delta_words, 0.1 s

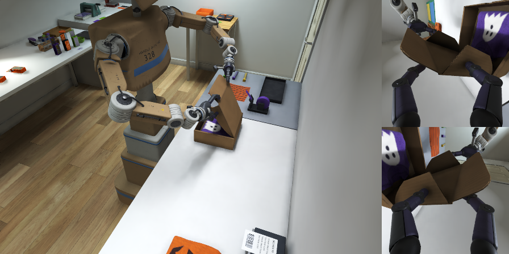R 130 694 986, 58 25 77, 8 -96 25, 62, tips 0 -44 147, 0 35 146. L 198 694 1169, -13 36 -92, 9 93 35, 82, tips 0 50 146, 0 -49 147. Base. Camera 947, 0 64 76, 100 0 0

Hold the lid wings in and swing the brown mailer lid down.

R left 12 down 3 away 7 tipright 1 close 2t500498499i500499501 L left 11 down 3 away 5 cw 1 tipright 1 close 1t500499500i500500500 B500500500
